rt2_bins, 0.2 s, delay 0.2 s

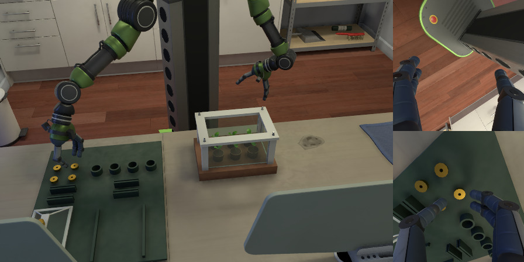R 202 -673 810, 0 0 -100, -57 82 0, 40, tips 0 -29 146, 12 28 146, -12 28 146. L 78 217 704, -28 -19 -94, -77 -53 34, 126, tips 0 75 145, 12 -74 147, -12 -74 147. Base. Camera 1199 -756 1640, -67 39 -63, 52 85 -3

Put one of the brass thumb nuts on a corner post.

0 128 128 118 128 128 128 183 128 125 128 128 130 129 128 130 129 128 128 128 128 128 128 0 128 128 128 128 128 128 128 128 128 128 128 128
